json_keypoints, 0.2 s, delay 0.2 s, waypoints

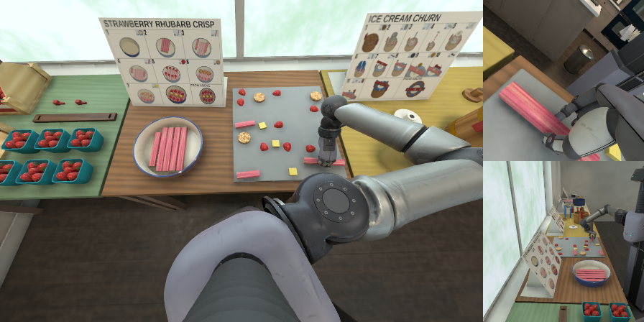R 176 -403 32, -9 -14 -99, -85 52 0, 10, tips 13 22 104, 14 53 105, 6 36 58, -8 34 52. Base. Head -26 67. Camera 102 -28 580, 35 -17 -92, -44 -90 0
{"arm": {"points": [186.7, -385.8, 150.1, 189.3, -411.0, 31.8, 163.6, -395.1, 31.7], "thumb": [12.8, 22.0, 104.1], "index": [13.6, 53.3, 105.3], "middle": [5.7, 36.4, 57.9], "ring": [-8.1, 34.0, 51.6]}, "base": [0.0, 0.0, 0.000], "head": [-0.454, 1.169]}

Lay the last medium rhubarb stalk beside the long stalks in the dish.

{"arm": {"points": [196.0, -362.3, 190.2, 194.2, -380.6, 71.2, 178.3, -368.4, 71.2], "thumb": [13.7, 33.4, 101.3], "index": [14.9, 42.6, 102.2], "middle": [5.8, 36.4, 54.6], "ring": [-8.1, 34.0, 49.4]}, "base": [-0.1, 0.0, 0.000], "head": [-0.454, 1.167]}
